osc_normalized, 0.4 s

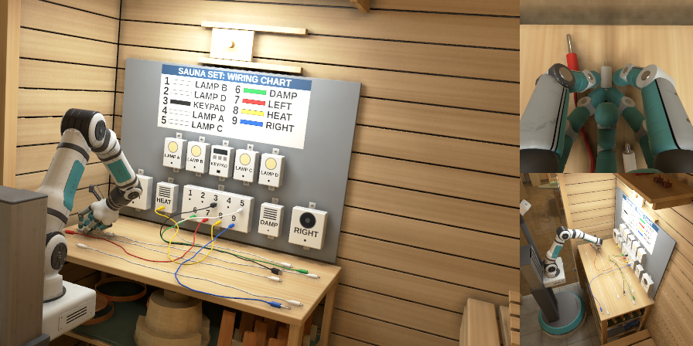R 581 275 18, -1 67 -74, 59 -59 -54, 18, tips 0 -24 147, 24 -8 147, 4 4 145, 13 -17 93, -5 -4 145. Base. Camera -893 -927 609, 92 35 -17, 37 -92 11

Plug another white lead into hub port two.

[0.000, 0.000, 0.000, 0.000, 0.000, 0.000, 0.78, 0.000, 0.000, 0.000, 0.000, 0.000, 0.000, 0.005, 0.009, 0.001, 0.000, 0.000, 0.000, -0.004, -0.006, -0.001, 0.000, 0.000, 0.000]
